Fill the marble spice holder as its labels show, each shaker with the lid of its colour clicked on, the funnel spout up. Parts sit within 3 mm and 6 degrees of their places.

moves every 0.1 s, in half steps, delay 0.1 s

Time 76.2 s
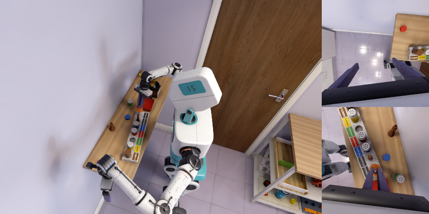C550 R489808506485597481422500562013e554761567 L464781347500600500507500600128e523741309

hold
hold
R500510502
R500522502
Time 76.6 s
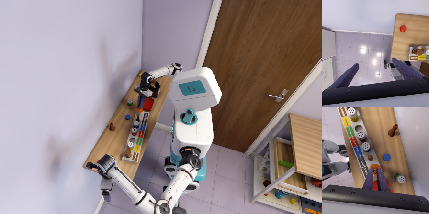C550 R489809506485597482422500562013e554761568 L464781347500600500507500600128e523741309

R502530502
R500534500
R500534500
R500532500
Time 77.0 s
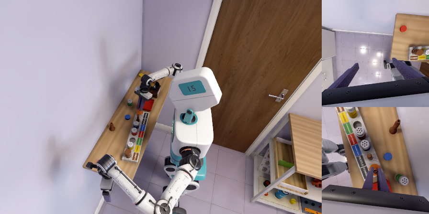C550 R490817506485597482422500562013e556762568 L464781347500600500507500600128e523741309

R500526500
R500520500
R500516500
R500512500500500500521
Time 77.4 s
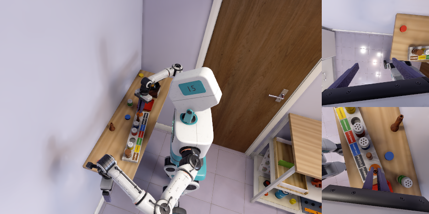C550 R490822506485597482422500562013e556764568 L464781347500600500507500600128e523741309

R500506500
R500506500
hold
hold
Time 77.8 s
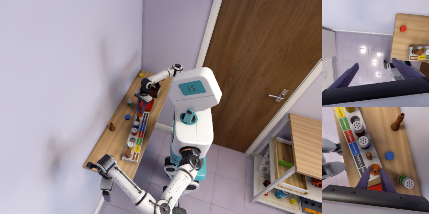C550 R490823506485597481422500562034e556764568 L464781347500600500507500600128e523741309

hold
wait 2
R500486500
R501470504500502500500
R499456520498506500500
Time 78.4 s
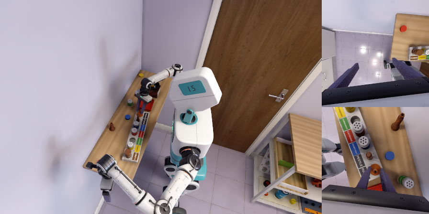C550 R490821507485597482422500563034e556763568 L464781347500600500507500600128e523741309

R498448543498512502500
R498462569498520502500
R495480592496528503525
R494496602496530503500
